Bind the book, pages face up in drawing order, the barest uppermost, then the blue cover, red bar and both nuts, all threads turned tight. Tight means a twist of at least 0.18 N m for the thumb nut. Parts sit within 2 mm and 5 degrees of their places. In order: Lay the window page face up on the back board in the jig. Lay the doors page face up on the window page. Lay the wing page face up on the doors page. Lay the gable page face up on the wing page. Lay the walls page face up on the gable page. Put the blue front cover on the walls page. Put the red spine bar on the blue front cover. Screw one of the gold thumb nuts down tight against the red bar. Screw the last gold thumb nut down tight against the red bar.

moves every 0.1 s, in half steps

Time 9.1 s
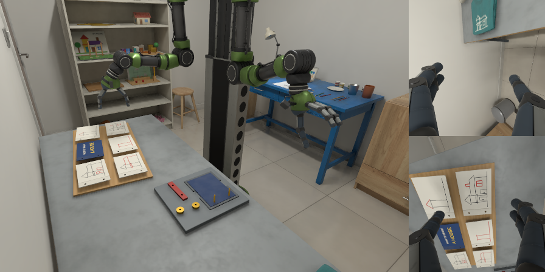C527 R386612553500600500592500540120t500431645i512568647m488568647e471560611 L590581418532558425478581554120t500569646i512432647m488432647e542560525

R500556502e502554502 L500556502e500556502
R500554502e502554502 L500554502e500556502
R500552502e502554502 L500554502e500556500
R500552502e502554502 L502552502e500556500
R500552502e502554502 L502552502e500556500
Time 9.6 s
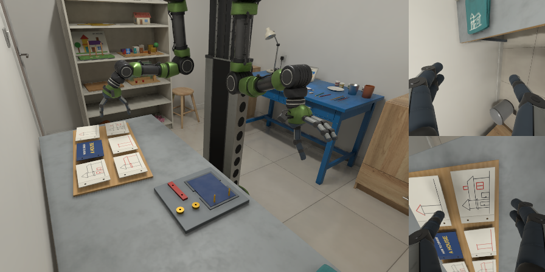C527 R386624553500600500592500540120t500431645i512568647m488568647e471571611 L589592418532558425478581554120t500569646i512432647m488432647e542572526

R500554502e502554502 L502552502e500556500
R500548502e502554502 L500546502e500556500
R502534502e500550500 L500534502e502550498
R500518502
hold
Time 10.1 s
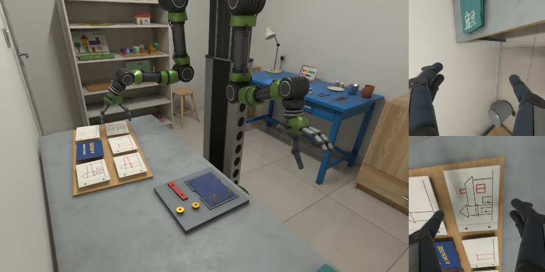C527 R386632553500600500592500540120t500431645i512568647m488568647e471581611 L590601418532558425478581554120t500569646i512432647m488432647e543582525

hold
hold
R500516498
R500530492498500502500
R500544492
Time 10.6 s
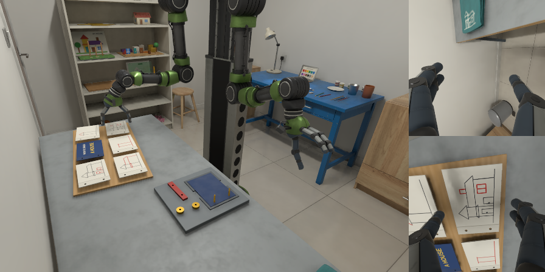C527 R386634552500600500592500540120t500431645i512568647m488568647e470581611 L590601418532558425478581554120t500569646i512432647m488432647e543582525

R500546492
R500542498
R500532500
R500520502
hold
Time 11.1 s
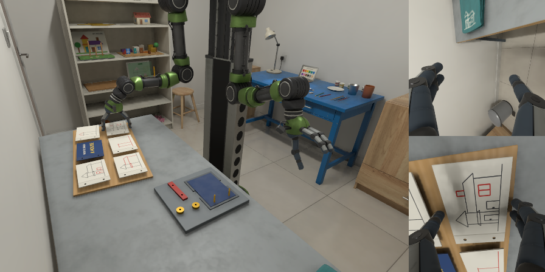C527 R385642551500600500592501540120t500431645i512568647m488568647e470581611 L590601418532558425478581554120t500569646i512432647m488432647e543582525

hold
Rt500505500i500496500m500496500
Rt500513500i500488500m500488500
Ri500488500m500488500
Rt500504501i500497501m500497501
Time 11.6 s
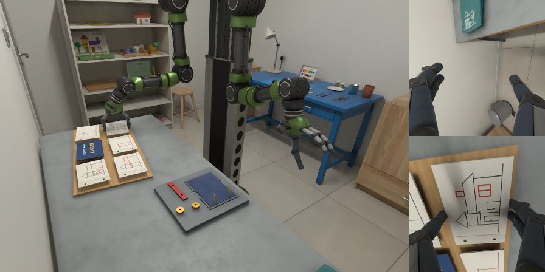C527 R385642551499600500592501540106t500438645i512561646m488561646e470581611 L590601418532558425478581554120t500569646i512432647m488432647e543582525

Rt500506502i500497501m500497501
Rt500509503i500495502m500495502
hold
Rt500509501i500492501m500492501
Rt500508501
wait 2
R500482500
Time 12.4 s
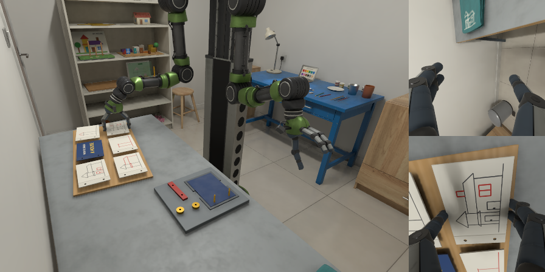C527 R385642551499600500592501540105t500439646i512561647m488561647e470581611 L590601418532558425478581554120t500569646i512432647m488432647e543582525

R504464498
R515444483
R534436464
R557446437500498500500
R578464416500496500500
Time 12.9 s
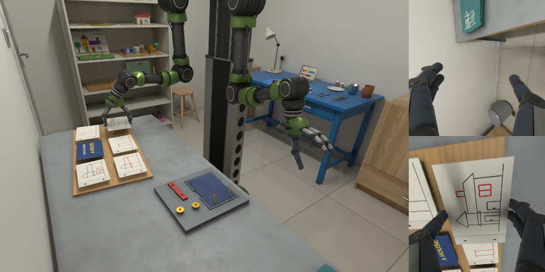C527 R391632545499600500591501541105t500439646i512561647m488561647e470581612 L590601418532558425478581554120t500569646i512432647m488432647e543582525

R591482402500494500500
R597494395500492500500
R597498393498492500500
R597500393498492498500
R597500391498492498500
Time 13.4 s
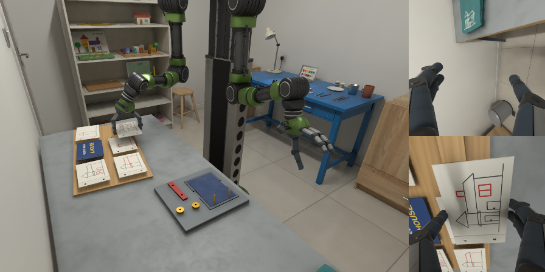C527 R410631523499600500589501545105t500439646i512561647m488561647e464582610 L590601418532558425478581554120t500569646i512432647m488432647e543582525

R599500393500492498500
R597500393500492500500
R597500393498492500500
R597500393498492500500
R599500393498492498500
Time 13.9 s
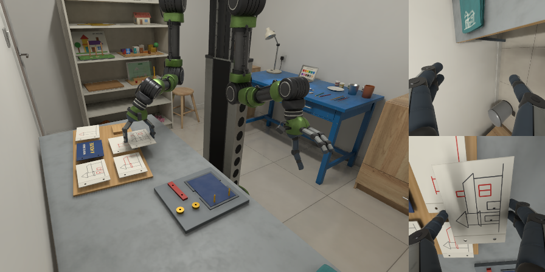C527 R430632501498600500587502550105t500439646i512561647m488561647e459582597 L590601418532558425478581554120t500569646i512432647m488432647e543582525

R599498393498492498500
R597498395498492498500 L500498504
R593498397498492500500
R588498404498492500500
R572498420
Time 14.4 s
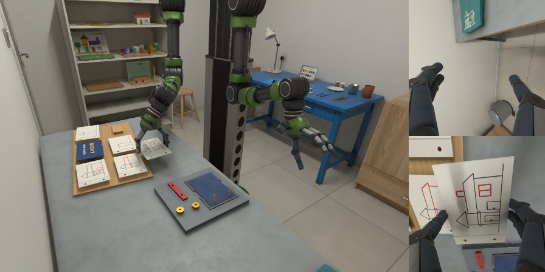C527 R449632480498600499584502555105t500439646i512561647m488561647e461579578 L590601418532558425478581554120t500569646i512432647m488432647e543582525

R555498441500496500500
R532498466
hold
R504500498
hold
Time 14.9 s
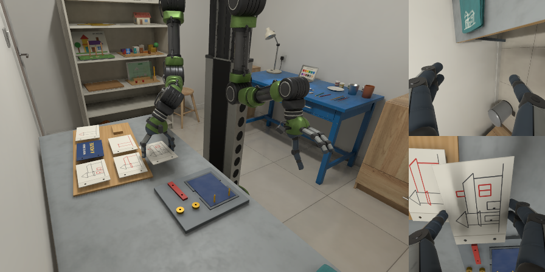C527 R455632474498600499583502556105t500439646i512561647m488561647e463576570 L590601418532558425478581554120t500569646i512432647m488432647e542582525

hold
R500498502
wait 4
B501503500
B503512500
R500498500 B507526500
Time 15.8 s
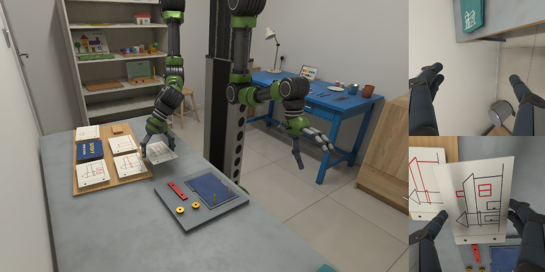C527 R455632473499600499583502556105t500439646i512561647m488561647e464576569 L590601417532558425478581554120t500569646i512432647m488432647e543582524

B510539500
B513549501
R506500494 B514554501
B514555501
B513550500
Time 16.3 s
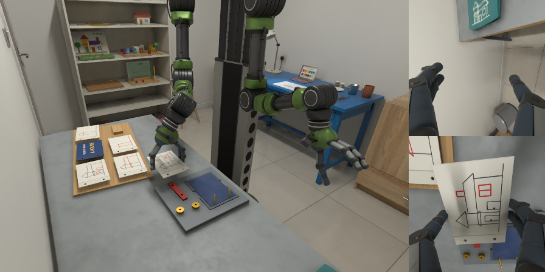C527 R470632450498600499583502556105t500439646i512561647m488561647e478576547 L605602395532559426477581554120t500569646i512432647m488432647e557582502

L496494508498500500500 B511542500
B508530500
B504517500
hold
hold
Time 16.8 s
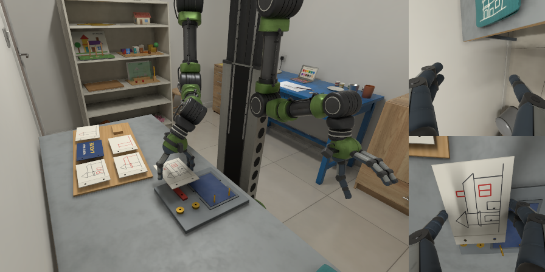C527 R477632438498600499583502556105t500439646i512561647m488561647e485576536 L612602383532558425477581554120t500569646i512432647m488432647e564582491

hold
hold
hold
L504502498
hold
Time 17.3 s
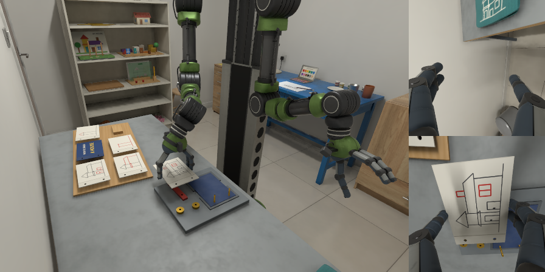C527 R477632439498600499583502556105t500439646i512561647m488561647e485576536 L612602384532558425477581553120t500569646i512432647m488432647e564582491

hold
hold
hold
hold
hold
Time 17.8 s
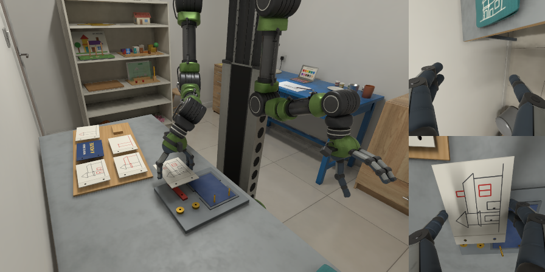C527 R477632439498600499583502556105t500439646i512561647m488561647e485576536 L612601384532558425477581553120t500569646i512432647m488432647e564582491

R516500497
R536500494
R563502487
R585504482
R603506477
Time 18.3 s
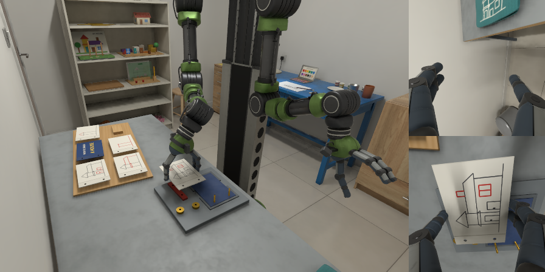C527 R485632437498600499583502556105t500439646i512561647m488561647e488575533 L612601384532558425477581553120t500569646i512432647m488432647e564582491

R613506475
R609506475
R599504477
R577502482
R557502487
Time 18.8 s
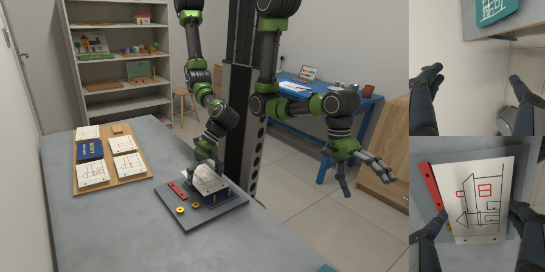C527 R506634432498600499583502556105t500439646i512561647m488561647e496570525 L612601384532558425477581553120t500569646i512432647m488432647e564582491

R534500494
hold
hold
hold
hold
R500504508
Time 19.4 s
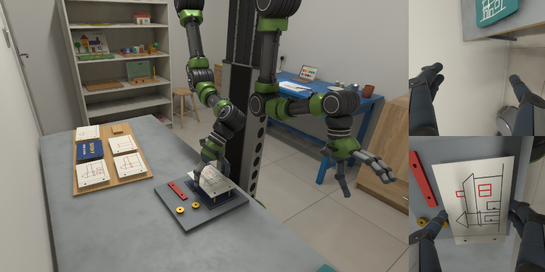C527 R510634431498600499583502556105t500439646i512561647m488561647e498568523 L612601384532558425477581553120t500569646i512432647m488432647e564582491

R501510512
R501514512
R498512508
R498508502
R498504500
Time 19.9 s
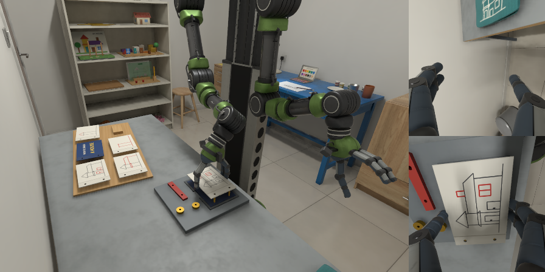C527 R510636432498600499583502556105t500439646i512561647m488561647e498569524 L612601384532558425477581553120t500569646i512432647m488432647e564582491

R500502498
R502502500
R504500504
R504500506
R500502506
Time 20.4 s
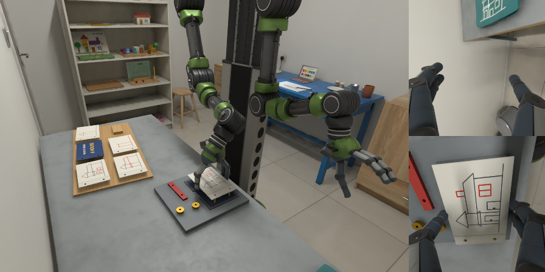C527 R510637432498600499583502556105t500439646i512561647m488561647e498569523 L612601384532558425477581553120t500569646i512432647m488432647e564582491

R498504504
hold
hold
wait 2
R500506502
R500514502
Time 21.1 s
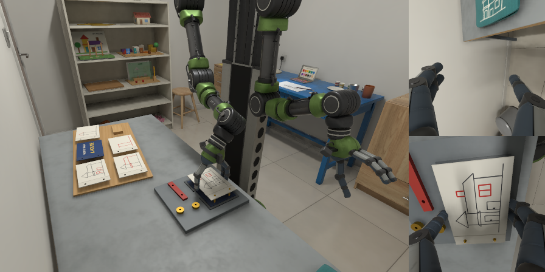C527 R510637432498600499583502556105t500439646i512561647m488561647e498569523 L612601384532558425477581553120t500569646i512432647m488432647e564582491

R500522502
R500522502
R498518502
R498514502
hold
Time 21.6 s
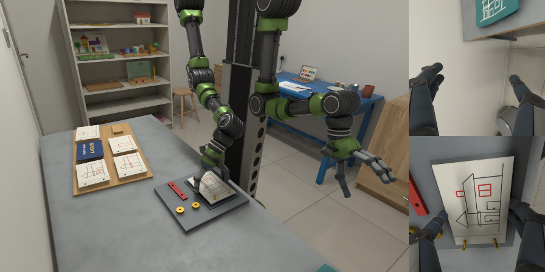C527 R510642432498600499583502556105t500439646i512561647m488561647e498568522 L612601384532558425477581553120t500569646i512432647m488432647e564582491

R500504502t500506501i500494501m500494501
Rt500502500i500498500m500498500
Rt500499500i500501500m500501500
Rt500498500i500502500m500502500
Rt500497500i500504500m500504500
hold
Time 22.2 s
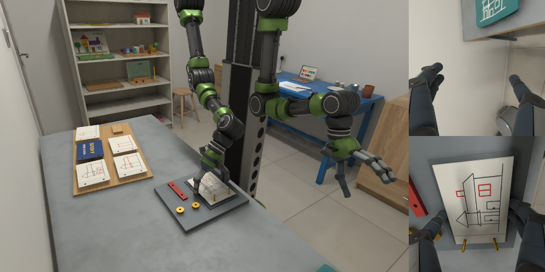C527 R510643432499600499583502556111t500436645i512564647m488563647e498568522 L612601384532558425477581553120t500569646i512432647m488432647e564582491

Rt500498500
Rt500498500
R500494502
R500478502
R494458504t500497500i500503500m500503500
R468442508500502500500
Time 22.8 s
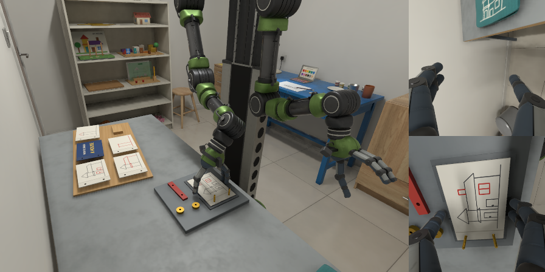C527 R510641432498600499583502556116t500433645i512566646m488566646e498568523 L612601384532558425477581553120t500569646i512432647m488432647e564582491

R437438513
R401452519
R377468522500502500500
R363486525500504500500
R357494525500504500500
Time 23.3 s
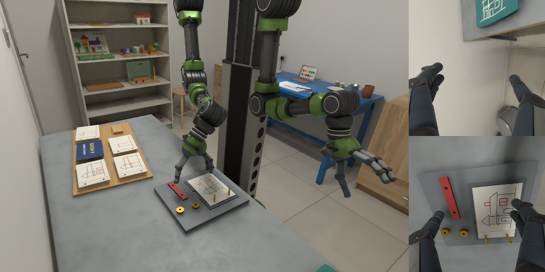C527 R491631434499600499584502555121t500430645i512569646m488569646e490573530 L612601384532558425477581553120t500569646i512432647m488432647e564582491

R357500525500504500500
R357500525
R357500525500504500500
R357500525
R355500525500504500500
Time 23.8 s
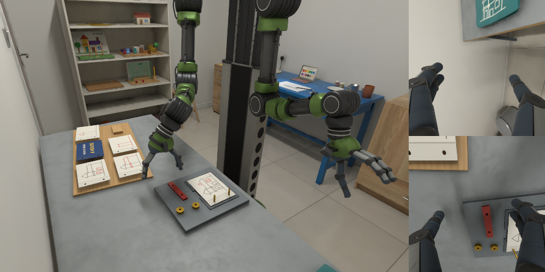C527 R465631438499600499585501553121t500430645i512569646m488569646e481576535 L612601384532558425477581553120t500569646i512432647m488432647e564582491

R357502525500504500500
R357500525
R357500525500504502500
R357500525500504502500
R355500525
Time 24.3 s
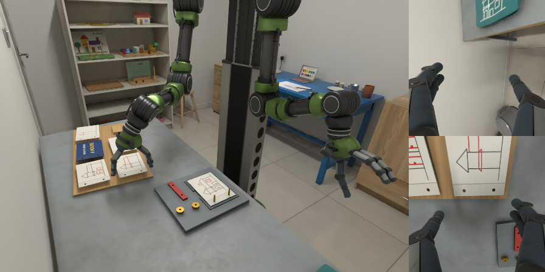C527 R436632443500600500586500551121t500430645i512569646m488569646e473575535 L612601384532558425477581553120t500569646i512432647m488432647e564582491

R357500527500504500500
R357500525
R363498525500504500500
R371500522
R393498521500504502500
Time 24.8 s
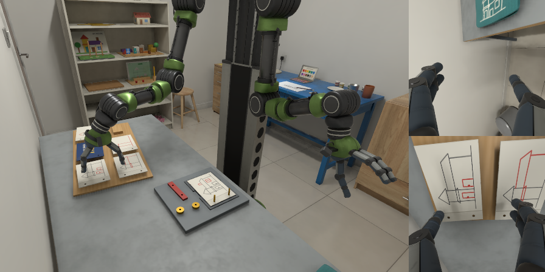C527 R407632447500600500587500549121t500430645i512569646m488569646e462572532 L612601384532558425477581553120t500569646i512432647m488432647e564582491

R419498516
R450498510
hold
hold
hold
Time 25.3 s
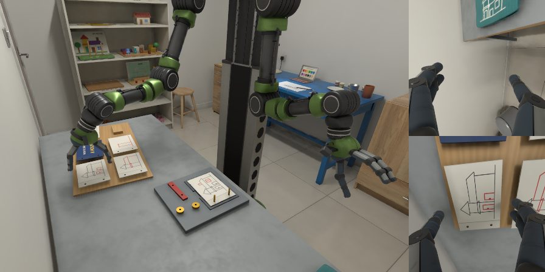C527 R394632449500600500588500547121t500430645i512569646m488569646e457570530 L612601384532558425477581553120t500569646i512432647m488432647e564582491

hold
R500514504
R498530506498500498500
R498542506
R498544506
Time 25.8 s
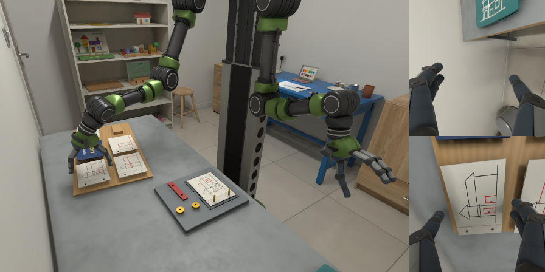C527 R394637450500600500588500547121t500430645i512569646m488569646e456570530 L612601384532558425477581553120t500569646i512432647m488432647e564582491

R500540504
R500532504
hold
R500508504
hold
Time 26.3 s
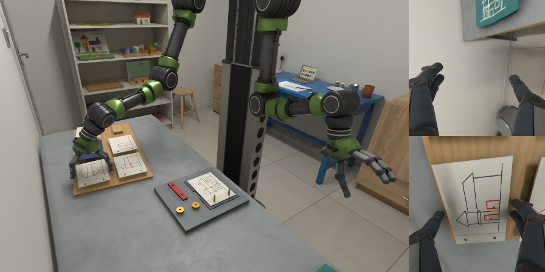C527 R394642450500600500588500547121t500430645i512569646m488569646e456569529 L612601384532558425477581553120t500569646i512432647m488432647e564582491

Rt500505500i500495500m500495500
Rt500513500i500488500m500487500
Ri500488500
Rt500503501i500498501m500498501
Rt500506502i500497501m500497501
Rt500509503i500495502m500494502
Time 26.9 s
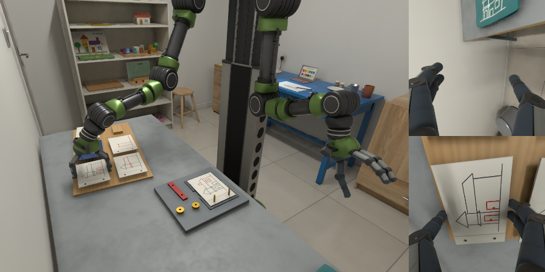C527 R394642450500600500588500547108t500437645i512562647m488562646e456569529 L612601384532558425477581553120t500569646i512432647m488432647e564582491

hold
Rt500508501i500492501m500492501
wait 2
R500482502i500493501
R504464500
R526444497
R554436493500498500500
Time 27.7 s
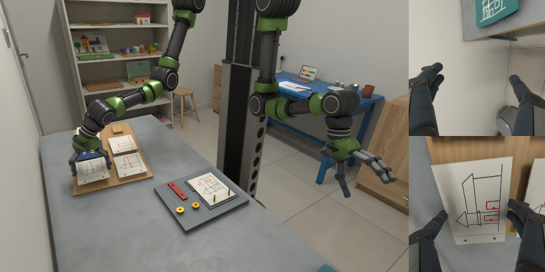C527 R395638450500600499588500547106t500438646i512561647m488561647e457570530 L612601384532558425477581553120t500569646i512432647m488432647e564582491

R592446488
R621464484500496500500
R637482479500496500500
R645492479
R645498479500496500500
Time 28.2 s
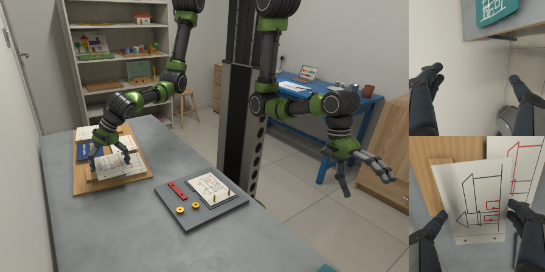C527 R417631446500600499587501549106t500438646i512561647m488561647e467574534 L612601384532558425477581553120t500569646i512432647m488432647e564582491

R645500479500496498500
R645500479500496498500
R645500479500496498500
R647498479
R645498479500496500500
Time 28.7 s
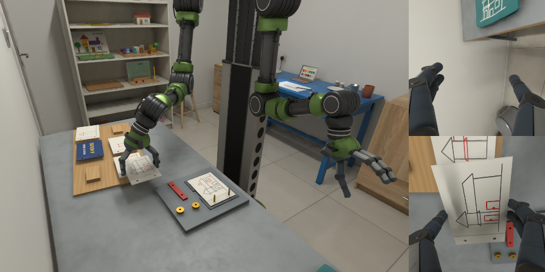C527 R444631442500600499586500551106t500438646i512561647m488561647e477576536 L612601384532558425477581553120t500569646i512432647m488432647e564582491

R645498479
R645498479500496498500
R645498479500496498500
R645500479500496498500
R645502479500496500500
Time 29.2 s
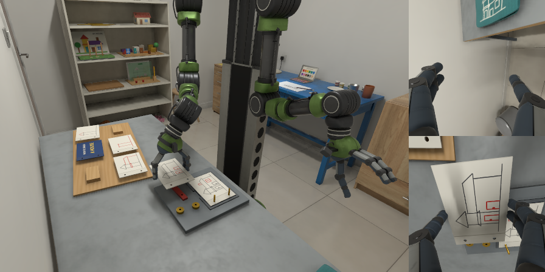C527 R476631437500600500584500554106t500438646i512561647m488561647e485575533 L612601384532558425477581553120t500569646i512432647m488432647e564582491

R645502479500496500500
R641504479
R631506482500498498500
R609508485
R584508488
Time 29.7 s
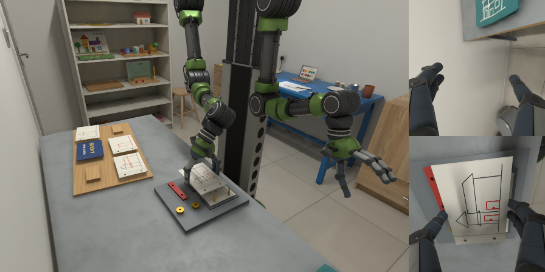C527 R502632433500600500583500555106t500438646i512561647m488561647e495570525 L612601384532558425477581553120t500569646i512432647m488432647e564582491

R550504494
hold
hold
hold
hold
R500506506
